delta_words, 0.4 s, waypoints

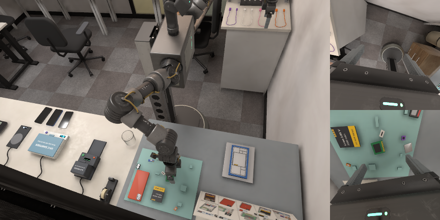R -101 1037 355, 1 100 0, 10 0 99, 110. L 518 826 1195, 0 100 0, -25 0 -97, 110. Base. Camera 1128, -11 81 57, 99 14 0

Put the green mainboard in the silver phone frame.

R left 30 down 17 near 13 ccw 1 L right 1 B500500500
